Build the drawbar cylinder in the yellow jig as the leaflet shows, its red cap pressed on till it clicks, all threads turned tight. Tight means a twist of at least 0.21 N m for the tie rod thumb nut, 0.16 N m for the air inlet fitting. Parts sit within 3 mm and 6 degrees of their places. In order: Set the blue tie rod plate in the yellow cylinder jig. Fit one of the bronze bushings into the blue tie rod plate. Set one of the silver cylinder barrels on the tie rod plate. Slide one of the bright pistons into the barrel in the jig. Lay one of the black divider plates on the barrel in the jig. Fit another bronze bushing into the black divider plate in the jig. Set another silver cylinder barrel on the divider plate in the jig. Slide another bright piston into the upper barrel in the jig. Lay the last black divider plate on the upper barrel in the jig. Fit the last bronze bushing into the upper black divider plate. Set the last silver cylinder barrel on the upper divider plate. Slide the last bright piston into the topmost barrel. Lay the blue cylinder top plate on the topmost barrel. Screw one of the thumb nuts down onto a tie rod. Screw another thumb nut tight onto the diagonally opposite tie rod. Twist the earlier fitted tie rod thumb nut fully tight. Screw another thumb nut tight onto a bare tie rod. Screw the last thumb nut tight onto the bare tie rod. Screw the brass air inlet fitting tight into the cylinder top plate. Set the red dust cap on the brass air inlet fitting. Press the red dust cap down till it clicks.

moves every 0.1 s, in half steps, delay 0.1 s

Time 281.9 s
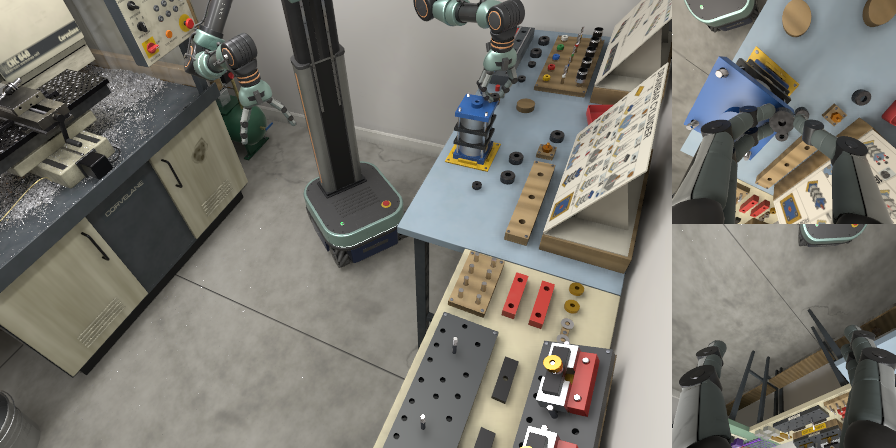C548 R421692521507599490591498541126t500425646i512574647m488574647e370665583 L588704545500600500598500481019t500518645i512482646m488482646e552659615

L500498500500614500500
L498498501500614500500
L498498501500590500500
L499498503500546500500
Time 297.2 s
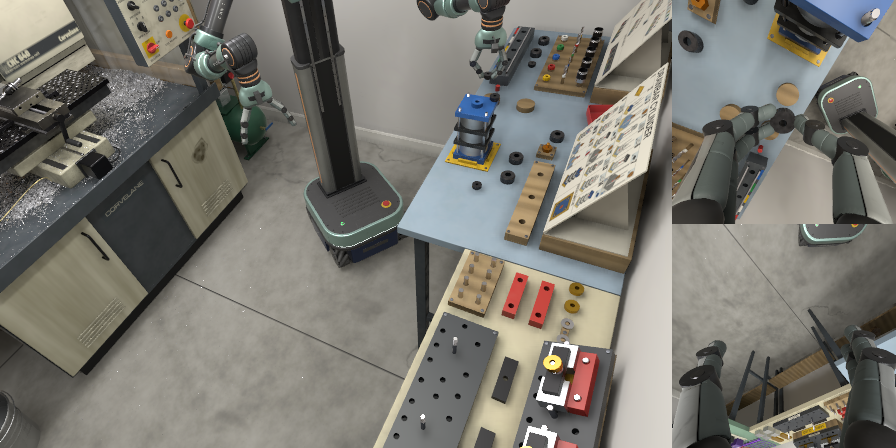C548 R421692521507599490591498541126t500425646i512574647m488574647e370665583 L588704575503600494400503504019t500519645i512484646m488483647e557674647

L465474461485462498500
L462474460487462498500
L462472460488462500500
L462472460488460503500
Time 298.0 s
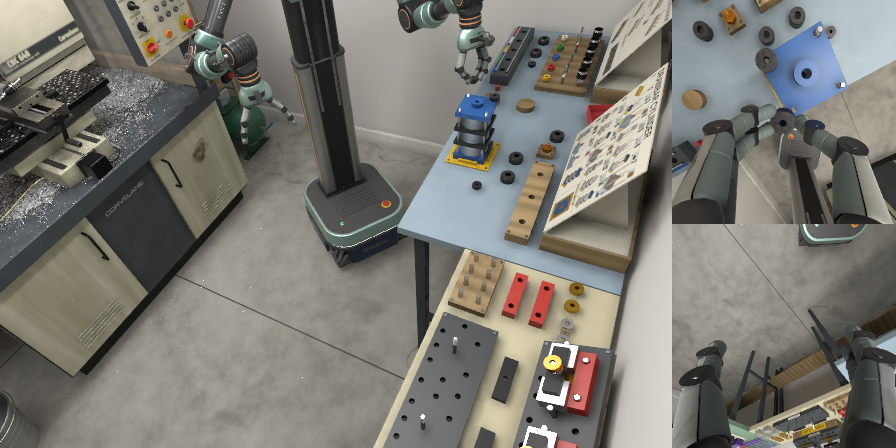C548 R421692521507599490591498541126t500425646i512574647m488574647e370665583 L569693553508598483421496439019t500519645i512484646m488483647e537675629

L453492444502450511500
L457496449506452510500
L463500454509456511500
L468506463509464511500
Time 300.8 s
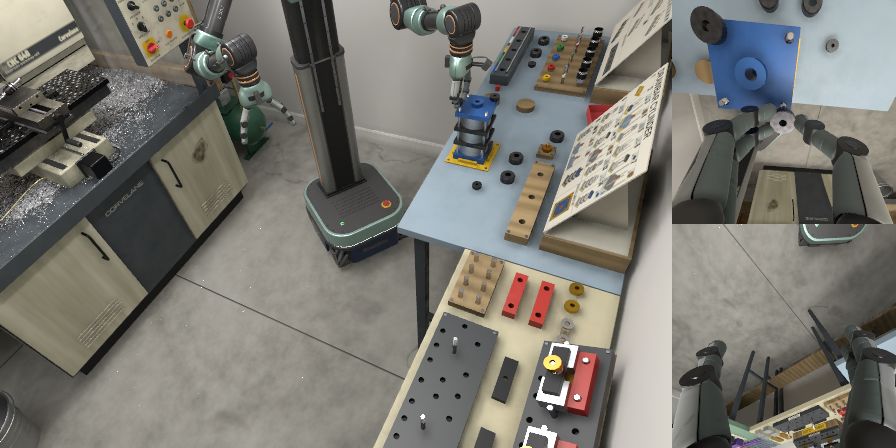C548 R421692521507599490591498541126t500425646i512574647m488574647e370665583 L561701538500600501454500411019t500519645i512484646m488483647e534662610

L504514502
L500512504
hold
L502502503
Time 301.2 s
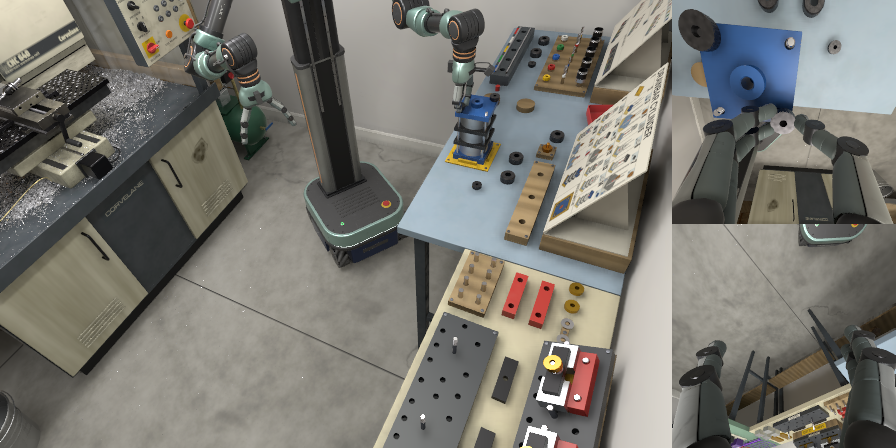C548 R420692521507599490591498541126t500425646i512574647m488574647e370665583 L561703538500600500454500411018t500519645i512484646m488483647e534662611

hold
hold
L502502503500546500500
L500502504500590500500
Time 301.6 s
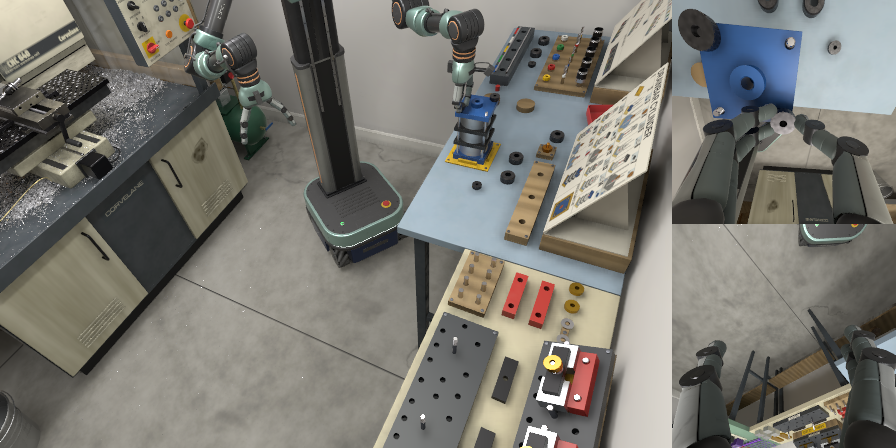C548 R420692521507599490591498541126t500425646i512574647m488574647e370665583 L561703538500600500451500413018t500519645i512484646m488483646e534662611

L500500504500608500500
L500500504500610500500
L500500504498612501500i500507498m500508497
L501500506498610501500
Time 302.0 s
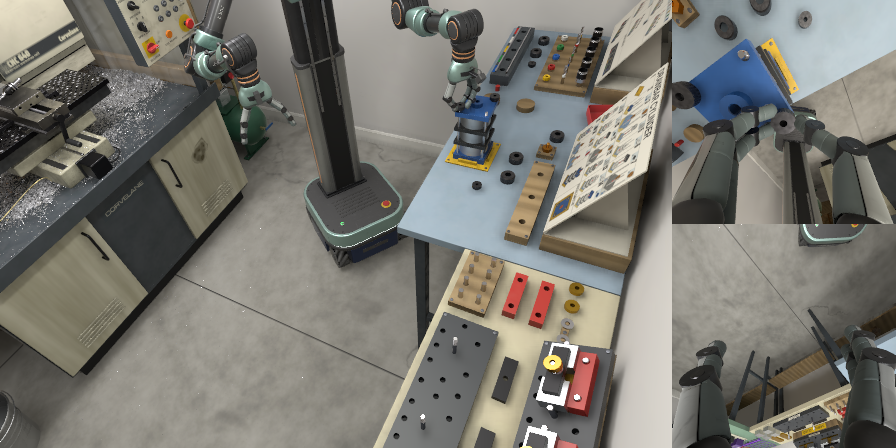C548 R421692521507599491591498541126t500425646i512574647m488574647e370665583 L561703538500600500401500483018t500519645i512484646m488483646e533662611

L501500506500608500500
L501500506500608500500
L501500506500612500500
L504500507500610500500
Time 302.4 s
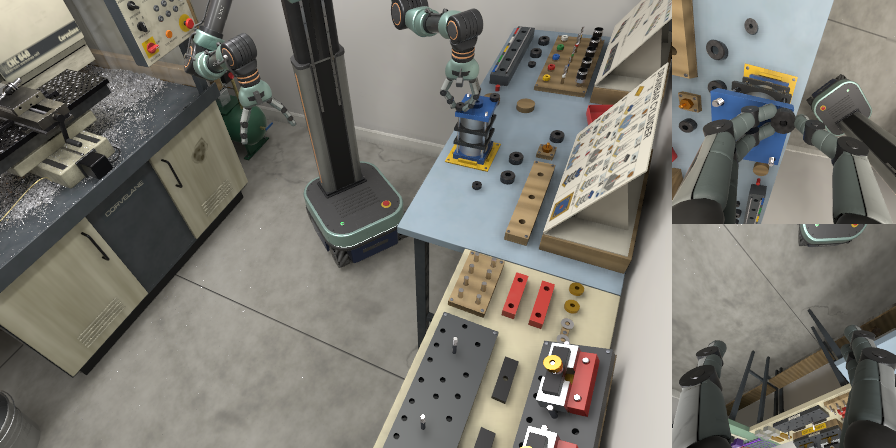C548 R420692521507599491591498541126t500425646i512574647m488574647e370665583 L561703538500600500413500550018t500519645i512484646m488483646e533663611

L504500507500612500500
L504498507500610500500
L505500504500610500500
L505500504500610500500
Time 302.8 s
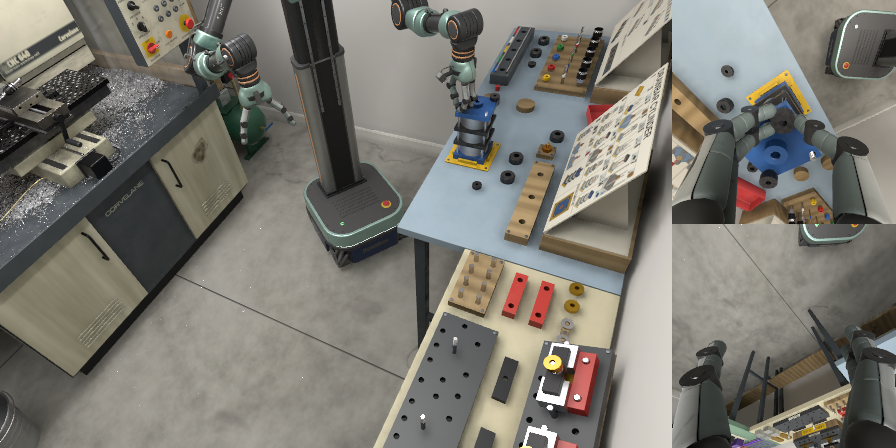C548 R420692521507599491591498541126t500425646i512574647m488574647e370665583 L561703538500600500487500599019t500519645i512484647m488483646e533663611

L505498504500610500500
L507500503500608500500
L507500503500612500500
L507498503499610498500
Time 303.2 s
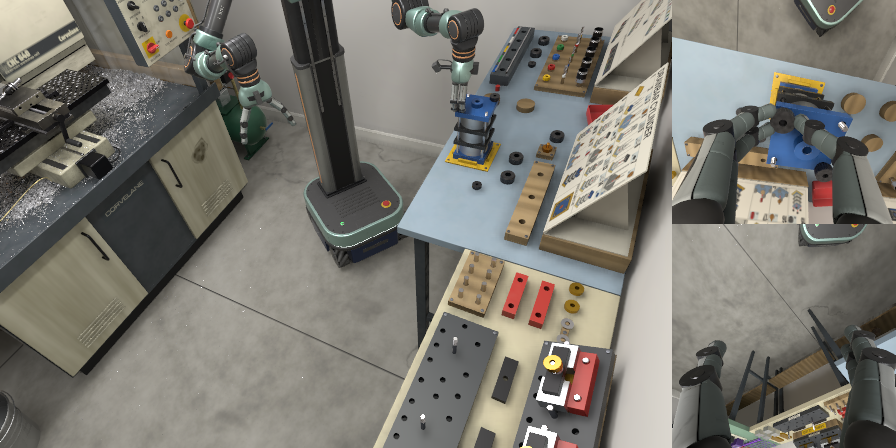C548 R420692521507599490591498541126t500425646i512574647m488574647e370665583 L561703538499600500563500578018t500519645i512483647m488483646e534663611

L505498501499608498500
L505500501500608500500
L504500500500608500500
L504498500499610498500
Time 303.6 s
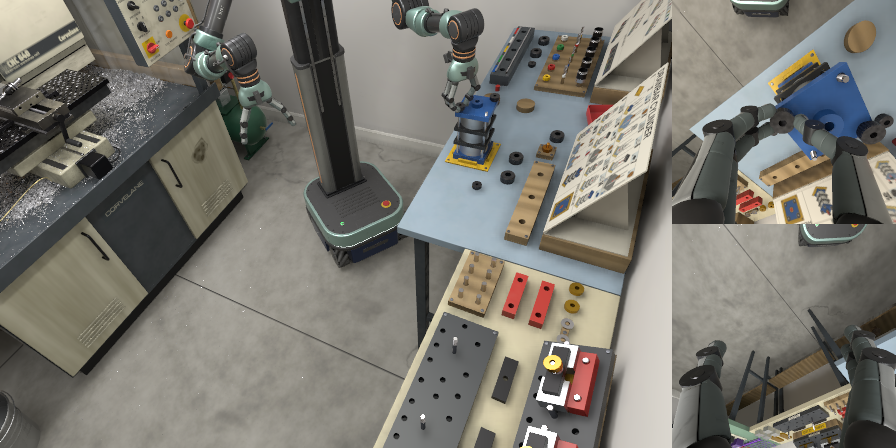C548 R420692521507599490591498541126t500425646i512574647m488574647e370665583 L561703538500600500600500509018t500518645i512483647m488482646e534662611

L503498501499610498500
L503500501500610500500
L502500499500608500500
L503498501498604501500
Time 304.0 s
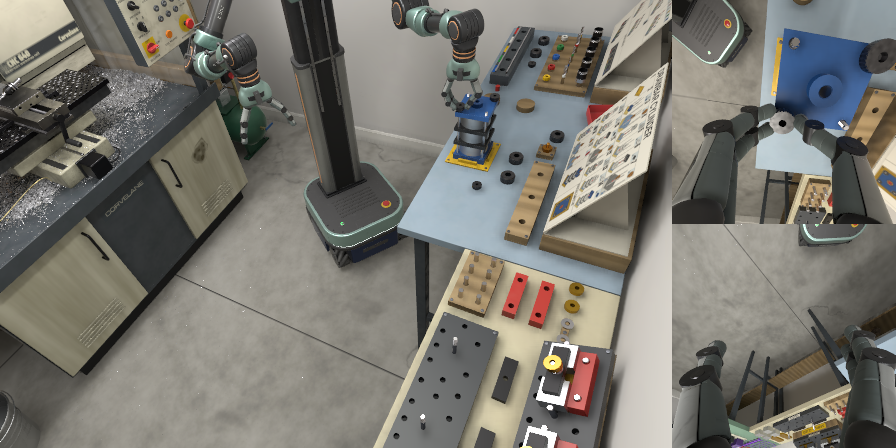C548 R421692521507599490591498541126t500425646i512574647m488574647e370665583 L561704538500600501582500442018t500518645i512483647m488482646e534662611

L501498502498566501500
hold
hold
hold
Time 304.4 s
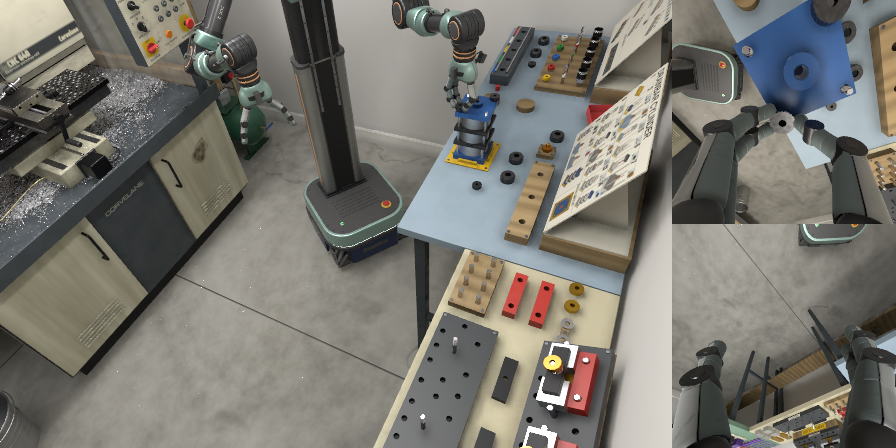C548 R421692521507599490591498541126t500425646i512574647m488574647e370665583 L561703538500600500554500416020t500519646i512483647m488482647e534662611

Lt500495499i500504499m500505499
Lt500499500i500501500m500501500
L501500502t500501500i500498500m500499500
Lt500503500i500497500m500497500
L501500502500502500500t500503500i500497500m500497500
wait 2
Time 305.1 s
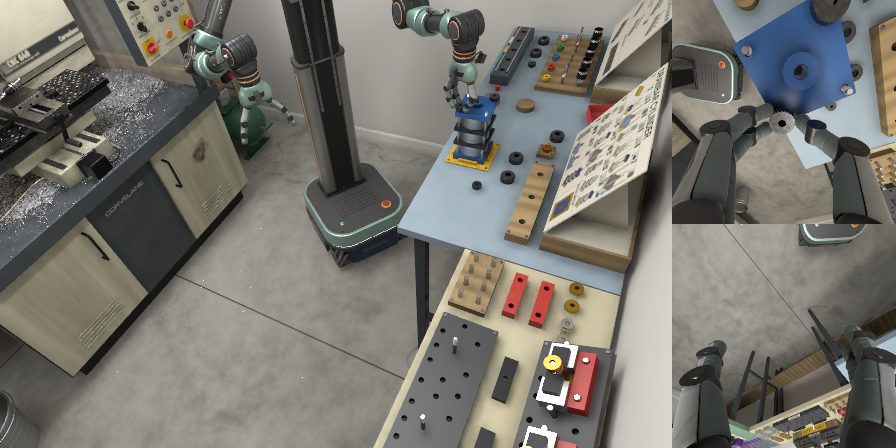C548 R421692521507599490591498541126t500425646i512574647m488574647e370665583 L561704538500600500553500415025t500522646i512480647m488479647e534662611

hold
Li500498500
hold
L502498503500474500500t500501500
L502498503500430500500
L502498503500398500500
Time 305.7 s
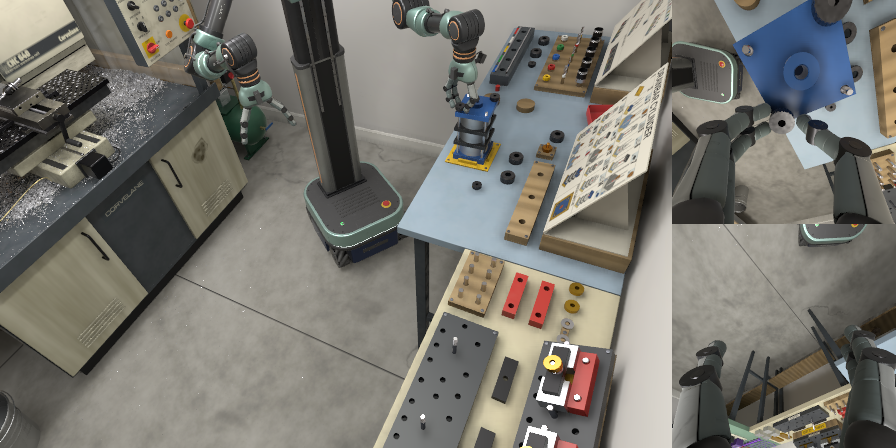C548 R421692521507599490591498541126t500425646i512574647m488574647e370665583 L561704538500600500571500429028t500523646i512477647m488478647e534662611

L501498506500386500500
L501498506500384500500
L500498504500384500500
L500498504500388500500
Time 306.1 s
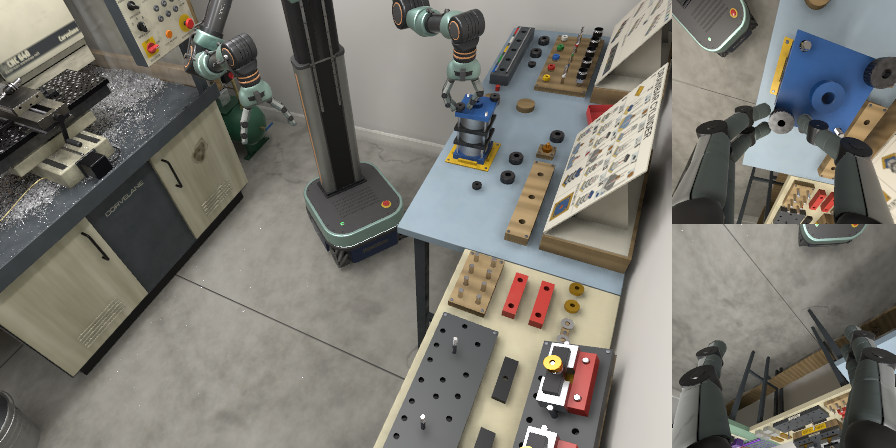C548 R421692521507599490591498541126t500425646i512574647m488574647e370665583 L561704538500600500600500495028t500523646i512477647m488478647e534662611

L500498504500388500500
L500498504500386500500
L500498504500384500500
L499498505500386500500
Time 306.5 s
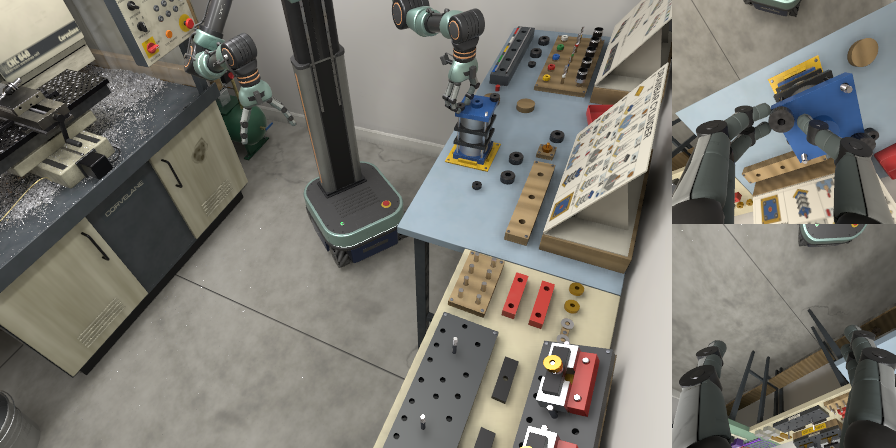C548 R421692521507599490591498541126t500425646i512574647m488574647e370665583 L561704538500600500564500577028t500523646i512477647m488478647e534663611

L498498504500386500500
L499500503500388500500
L499500503500388500500
L499498503500384500500
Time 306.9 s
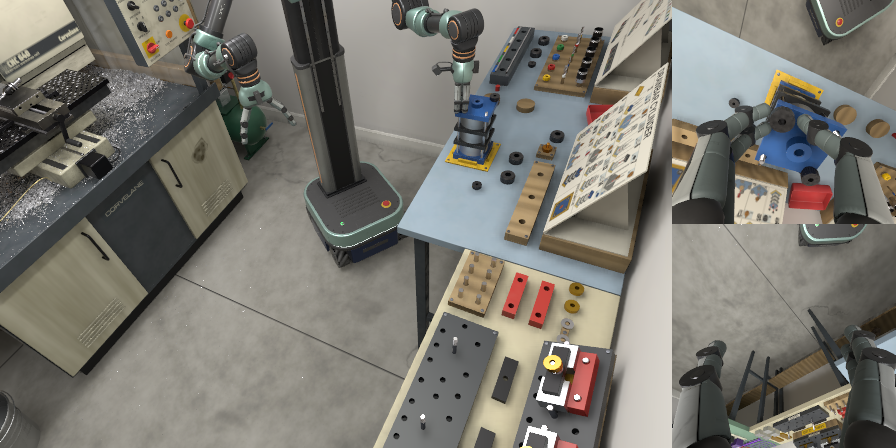C548 R421692521507599490591498541126t500425646i512574647m488574647e370665583 L561704538500600500486500599028t500523646i512477647m488478647e533663611

L499498503500384500500
L499498503500384500500
L499498503500386500500
L500498500500386500500
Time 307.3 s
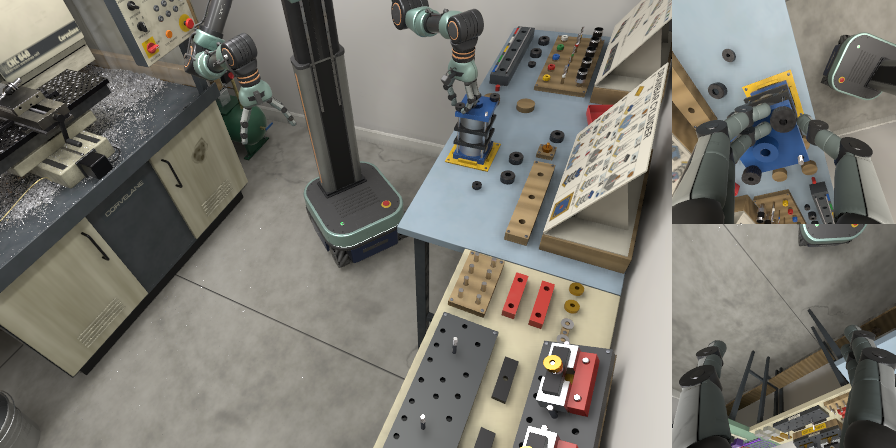C548 R421692521507599490591498541126t500425646i512574647m488574647e370665583 L561704538500600500417500556028t500523646i512477647m488478647e533663611

L500498500500384500500
L501498502500386500500
L501498502499384498500
L501498502499388498500
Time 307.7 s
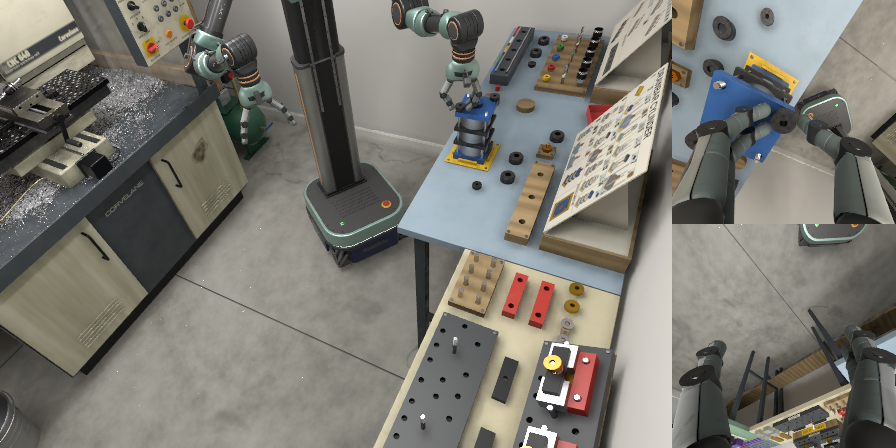C548 R421692521507599490591498541126t500425646i512574647m488574647e370665583 L561704538500600500401500486028t500523646i512477647m488478647e533662611

L501498502500386500500
L501498502500386500500
L504498502500386500500
L504498502500384500500
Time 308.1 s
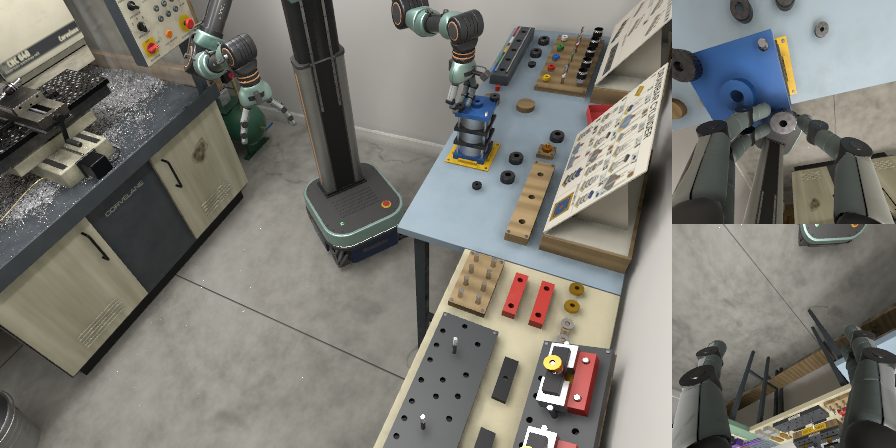C548 R421692521507599490591498541126t500425646i512574647m488574647e370665583 L561704538500600500444500417028t500523646i512477647m488478647e533662611

L504498502500384500500
L501498502500410500500
L499498503500456500500
hold
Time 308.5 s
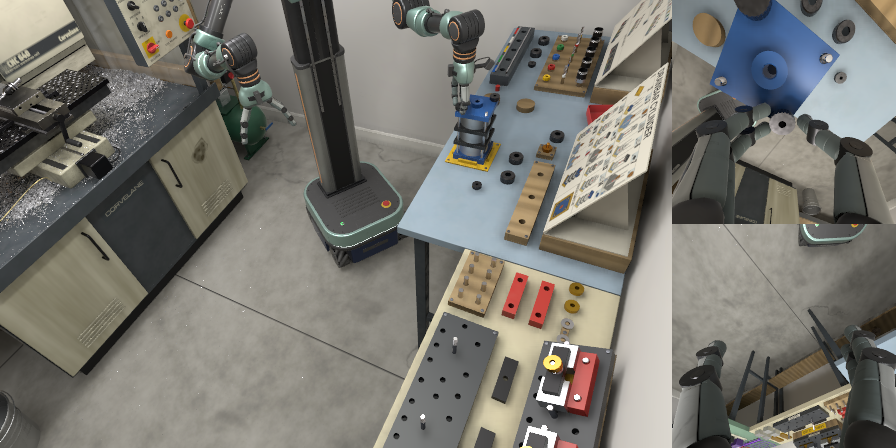C548 R421692521507599490591498541126t500425646i512574647m488574647e370665583 L561704537500600500511500401028t500523646i512477647m488478647e534662610

hold
L502498503500500500500
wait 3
Lt500495500i500506500m500505500
Lt500495499i500505499m500504499
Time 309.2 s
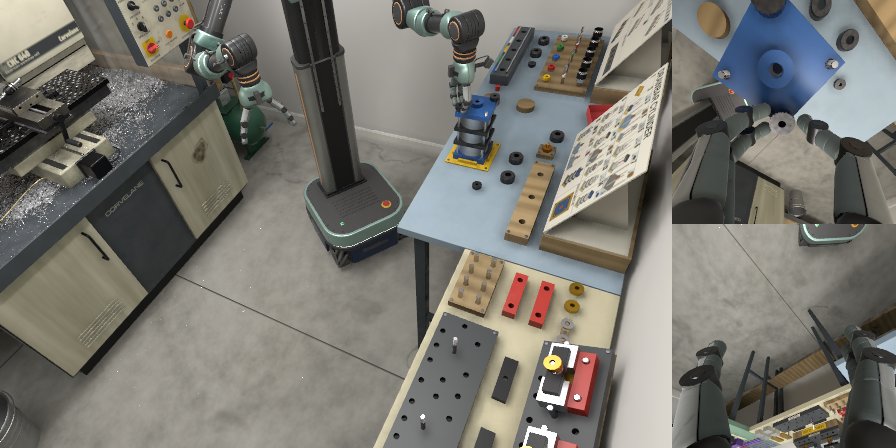C548 R421692521507599490591498541126t500425646i512574647m488574647e370665583 L561704538500600500513500401024t500521646i512480647m488480647e534662610

Lt500485494i500512496m500512496
Lt500483493i500513495m500514495
L499498503500508500500t500489496i500507497m500510497
L499496503499546498500t500489495i500508497m500511496
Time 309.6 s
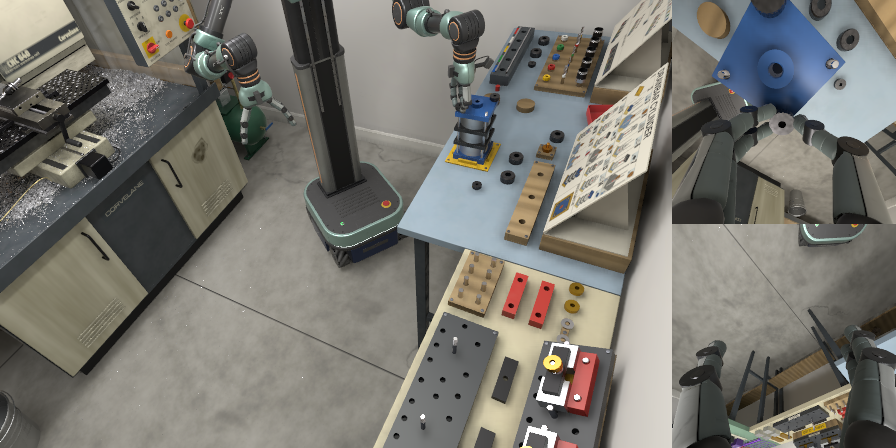C548 R421692521507599491591498541126t500425646i512574647m488574647e370665583 L561704538500600501507501400018t500518645i512483646m488482646e534662610

L498496504498588501500
L498498504498610501500t500488495
L498498504500614500500t500487495i500509497
L497496507500614500500t500484493i500511496m500513495
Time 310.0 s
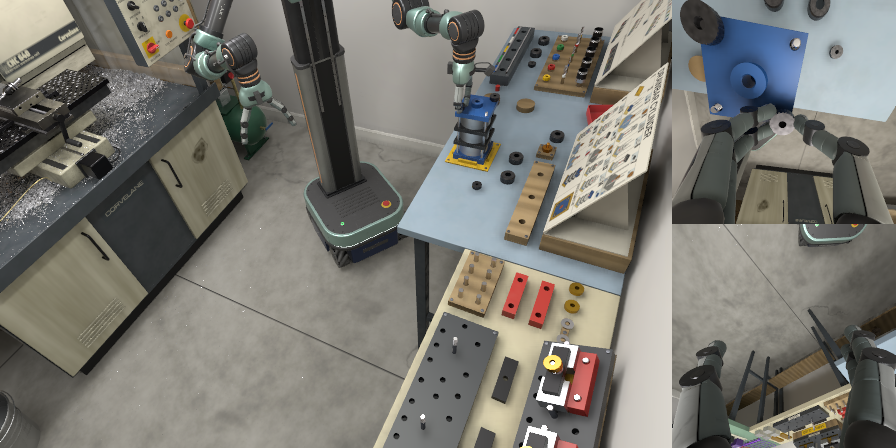C548 R421692521507599491591498541126t500425646i512574647m488574647e369665583 L561704537500600500442500418018t500518644i512484646m488482646e533662611

L499496505500614500500t500483493m500514495
L499496505500614500500t500481492i500513495m500515495
L500496507500616500500t500479490i500515494m500517493
L500496507498616501500t500484494i500511497m500513496
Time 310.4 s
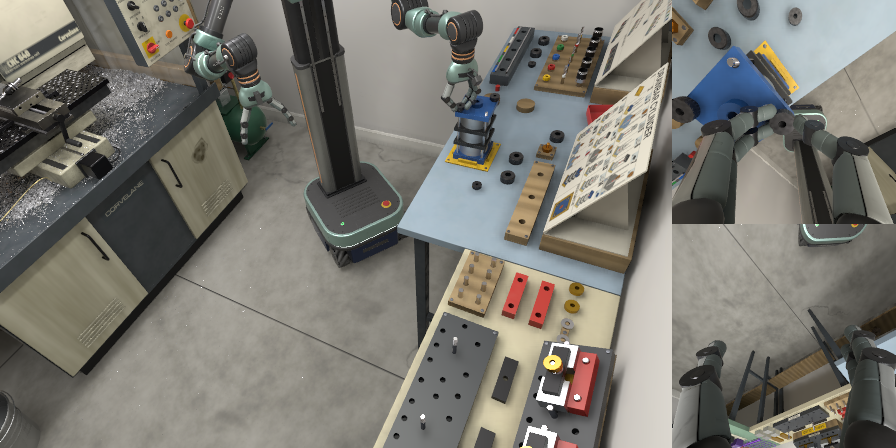C548 R421692521507599491591498541126t500425646i512574647m488574647e369665583 L560704538500600500400500498017t500518644i512484645m488482646e533663611

L502496508498614501500t500483493i500512496m500514495
L502498508500614500500t500482492i500513495m500516494
L504498507502612499500t500485494i500511496m500513496
L504498507500614500500t500484493i500512495m500514495
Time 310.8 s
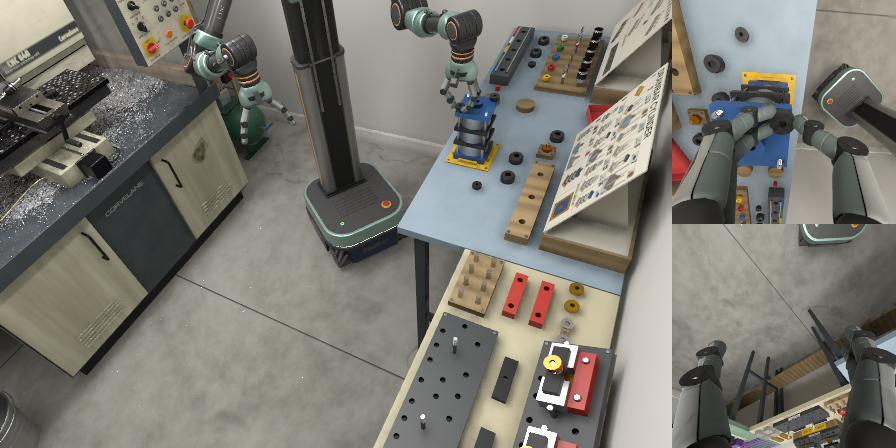C548 R420692521507599491591498541126t500425646i512574647m488574647e369665583 L560704538500600500432500573018t500518645i512484646m488482646e533663611

L504498507500616500500t500482492i500513495m500515494
L506498506500612500500t500483493
L505498504500616500500i500512496m500514495
L507496503500614500500
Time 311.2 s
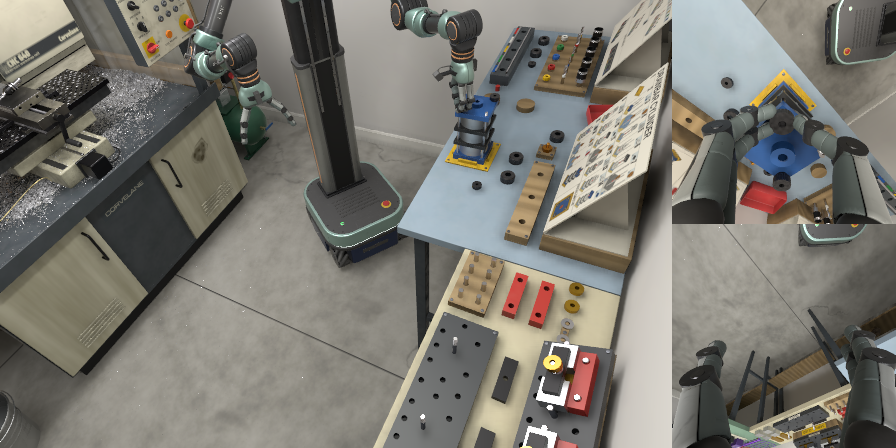C548 R420692521507599490591498541126t500425646i512574647m488574647e370665583 L560704538500600500497500600018t500518644i512484646m488482646e533663612

L507498503500616500500
L505498501500614500500
L505496501500614500500t500484494i500511496
L505498501500616500500
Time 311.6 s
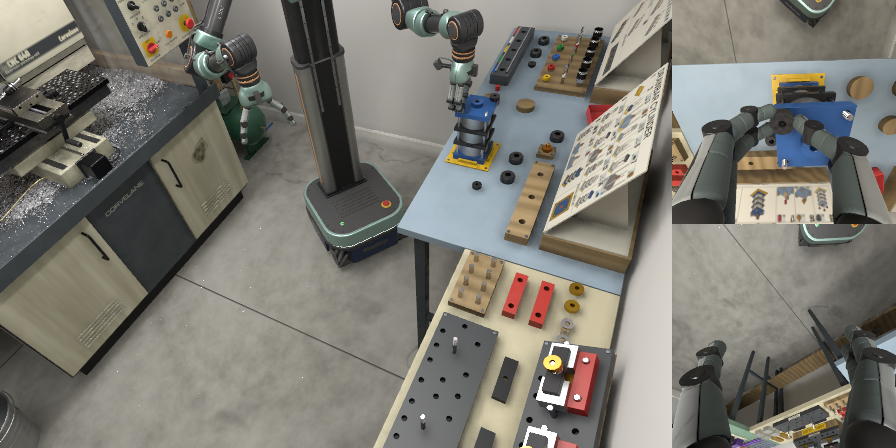C548 R421692521507599490591498541126t500425646i512574647m488574647e370665583 L561704539500600500580500560018t500518645i512483646m488482646e534663611

L504498500500612500500
L503498501500612500500t500486494m500513495
L502498499499614498500i500510497m500512496
L502498499497614499500t500489496i500508497m500510497
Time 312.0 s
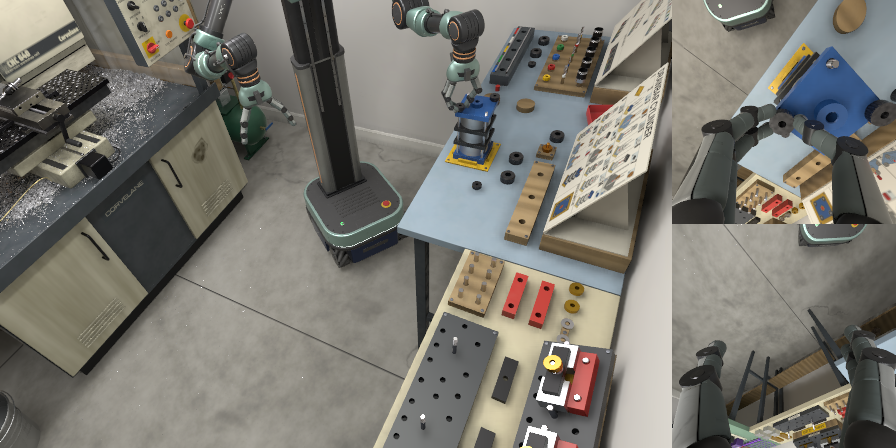C548 R421692521507599490591498541126t500425646i512574647m488574647e370665583 L561704538500600500598500482018t500518645i512483646m488482646e534663611

L500498500498616501500
L500498500500614500500t500487495i500509497m500511496
L500498500500608500500t500490496i500507498m500509497
L498498501500568500500t500492497i500506498m500508497
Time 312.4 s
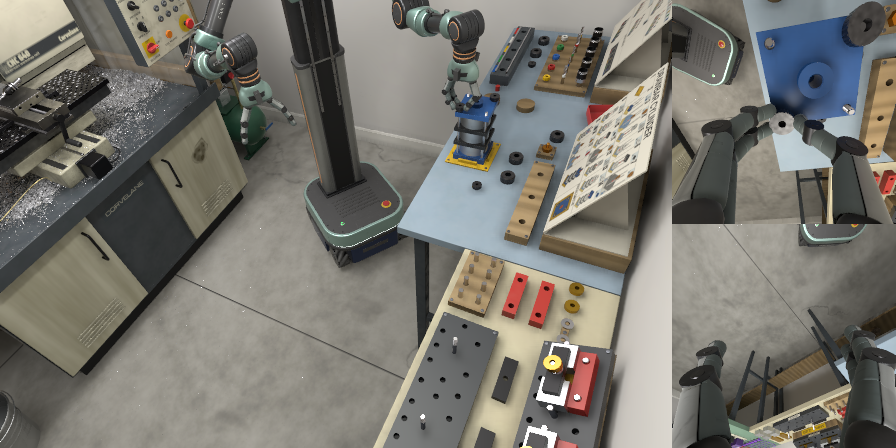C548 R421692521507599490591498541126t500425646i512574647m488574647e370665583 L561704538500600500563500422018t500518645i512483646m488482646e534662611

Li500505498
hold
Li500506498
Lt500493497i500505498m500506498
Lt500498499i500502499m500502499
Lt500501500i500499500m500499500
Lt500502500i500498500m500498500
Lt500502500i500497500m500497500
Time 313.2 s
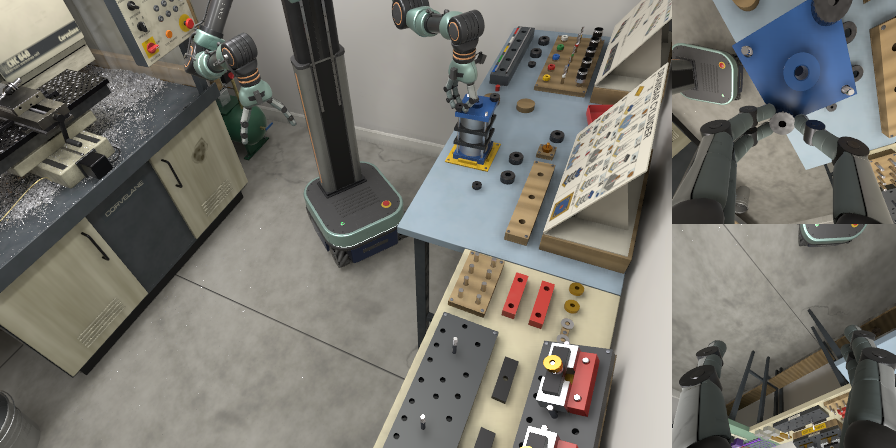C548 R421692521507599490591498541126t500425646i512574647m488574647e370665583 L561704538500600500554500416021t500520645i512482646m488481646e534662611

Lt500502500m500498500
L502498503500494500500
L502498503500454500500i500499500
L503498505500412500500t500501500i500499500
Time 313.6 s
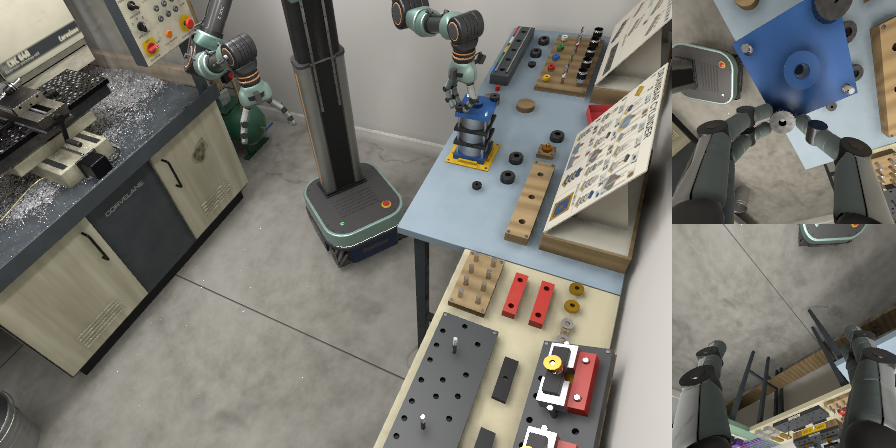C548 R421692521507599490591498541126t500425646i512574647m488574647e370665583 L561704538500600500564500423026t500522645i512479646m488479646e534662611

L503498505500390500500
L503498505500386500500i500499500m500499500
L500498504500384500500
L500498504500388500500
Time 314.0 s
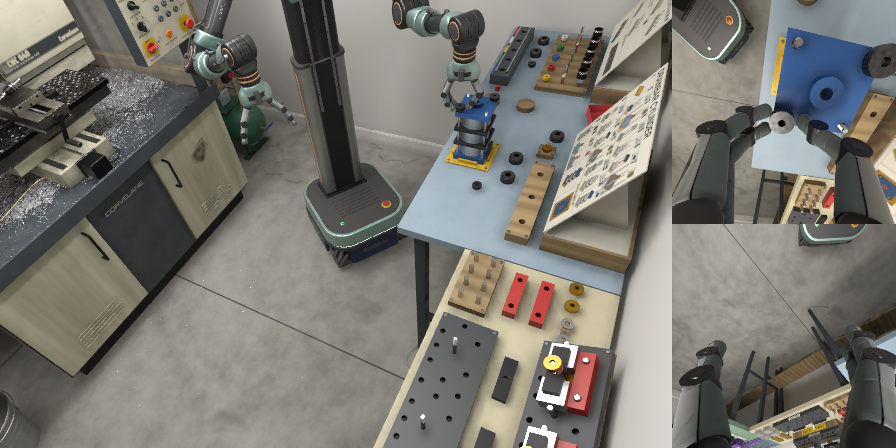C548 R421692521507599490591498541126t500425646i512574647m488574647e370665583 L561704538500600500599500484027t500523645i512479646m488478646e534662611

L500498504500388500500
L500498504500384500500
L499498505500388500500
L499498505500386500500
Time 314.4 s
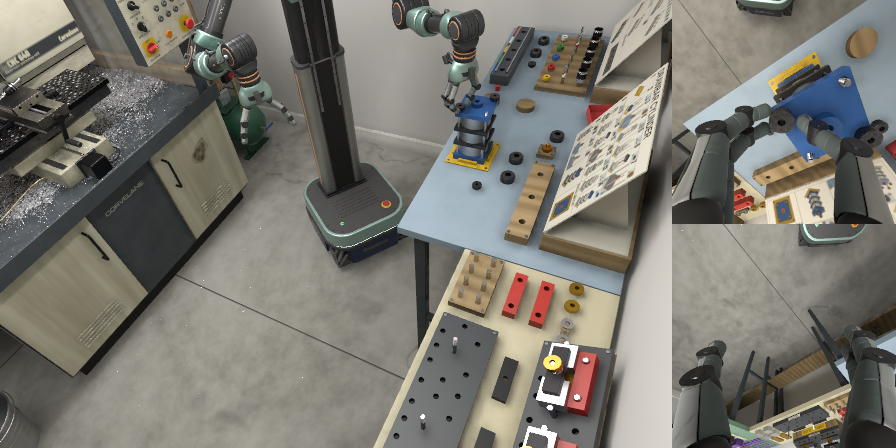C548 R421692521507599490591498541126t500425646i512574647m488574647e370665583 L561704538500600500571500571028t500523645i512478646m488478646e534663611

L499498503500388500500
L499498503500384500500
L499498503500384500500
L498500504500384500500
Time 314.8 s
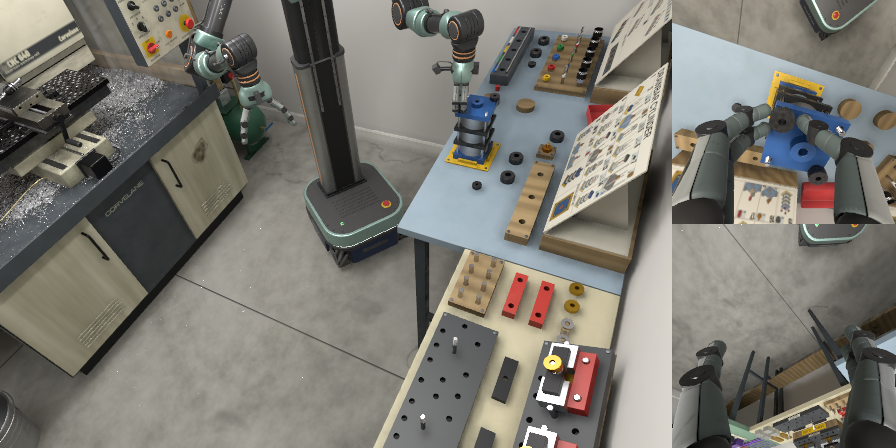C548 R421692521507599490591498541126t500425646i512574647m488574647e370665583 L561704538500600500506500600028t500523645i512478646m488478646e533663611

L499500503500386500500
L499498503500384500500
L499498503500386500500
L499498503500386500500
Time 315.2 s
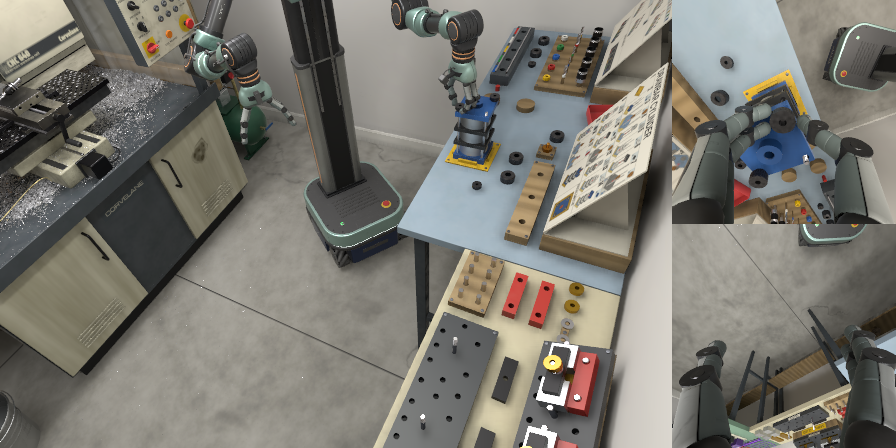C548 R421692521507599490591498541126t500425646i512574647m488574647e370665583 L561704538500600500430500571028t500523645i512478646m488478646e533663611

L501498502500386500500
L500498500500386500500
L501498502500388500500
L501498502500384500500
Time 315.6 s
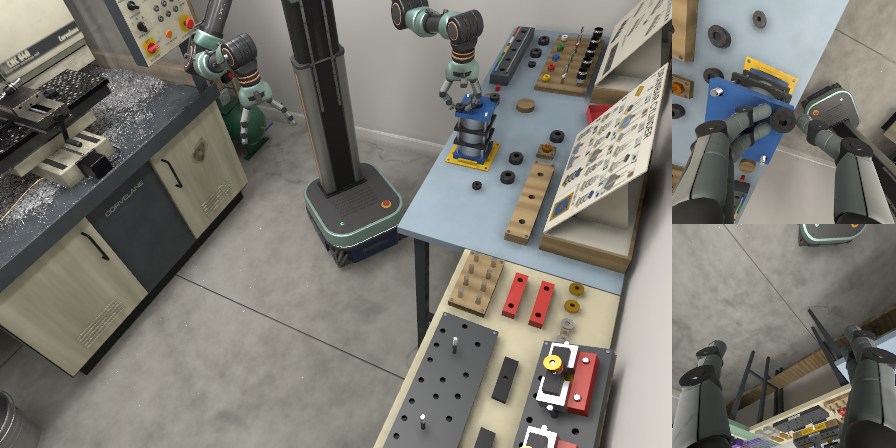C548 R421692521507599490591498541126t500425646i512574647m488574647e370665583 L560704538500600500401500486028t500523645i512478646m488478646e533663611

L501498502499384498500
L503498501499384498500
L501498502500386500500
L504498502500388500500
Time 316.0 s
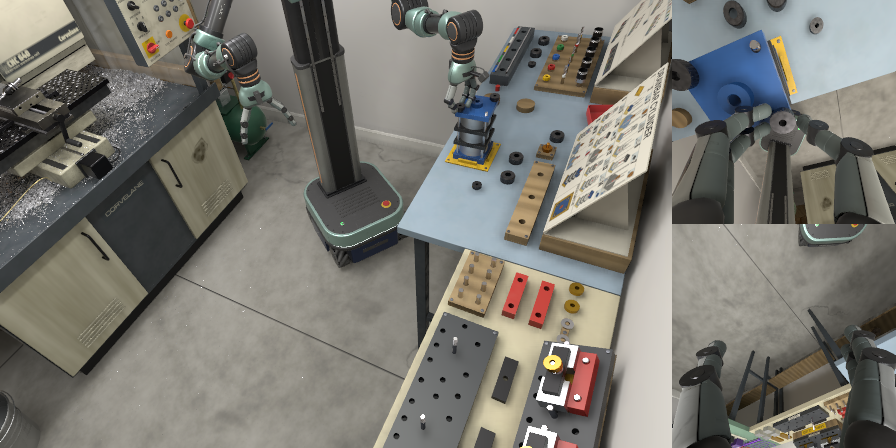C548 R421692521507599490591498541126t500425646i512574647m488574647e370665583 L561704538500600500444500417028t500523645i512478646m488478646e533663611

L504498502500384500500
L502498503500392500500
L501496502500432500500
L501498502500476500500
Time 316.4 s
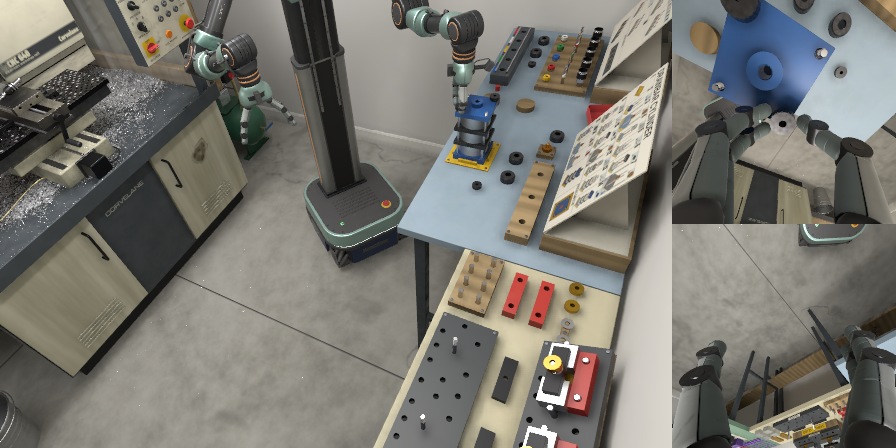C548 R421692521507599490591498541126t500425646i512574647m488574647e370665583 L561704538500600500508500400028t500523645i512478646m488478646e533662611

L499498503
hold
Lt500497500i500503500m500504500
Lt500496500i500504500m500505500
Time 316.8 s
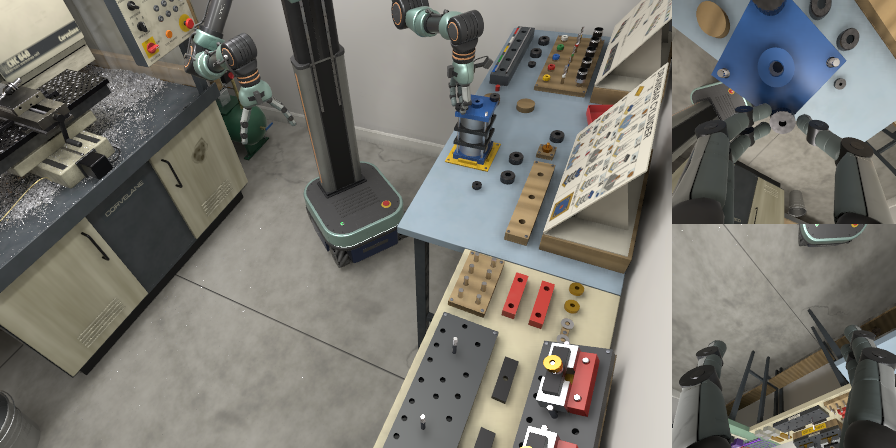C548 R421692521507599490591498541126t500425646i512574647m488574647e370665583 L561704538500600500513500401025t500521645i512479646m488479646e533662611

Lt500496500
Lt500497499m500502499
Lt500486495i500509497m500510496
Lt500476489i500518493m500518493
L502498503500506500500t500475487i500519492m500520492
L500496504500546500500t500476488
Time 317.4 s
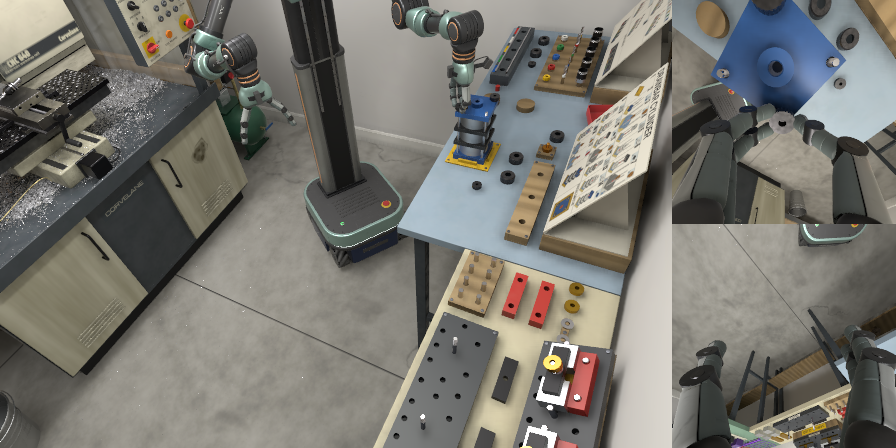C548 R421692521507599491591498541126t500425646i512574647m488574647e370665583 L561704537500600500512500401017t500517644i512483646m488483646e533662611

L500496504500588500500t500478489i500517493m500518493
L500496504498608501500t500479491i500517494m500517494
L499496505498614501500t500480491i500516494
L499496505500616500500
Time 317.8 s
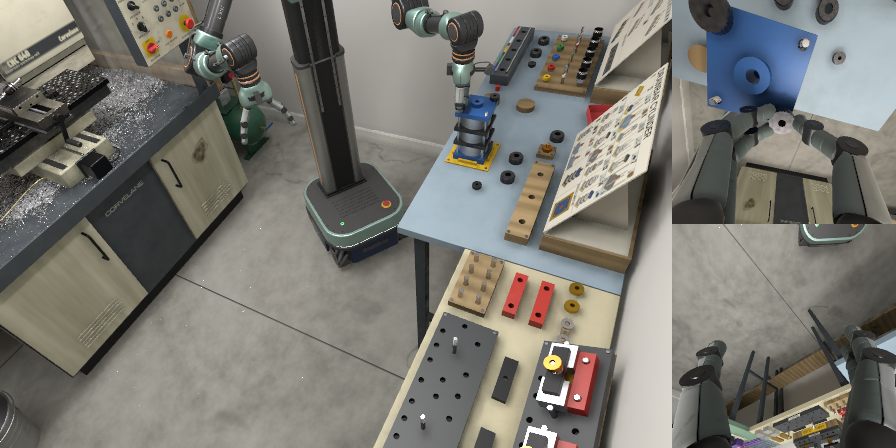C548 R421692521507599491591498541126t500425646i512574647m488574647e369665583 L561704538500600500451500413017t500517644i512483646m488483646e533663611

L499498503500614500500t500481491i500515494m500515494
L500496504500614500500t500482492i500514495m500514495
L500496504498614501500i500513495
L500498504498614501500t500483493
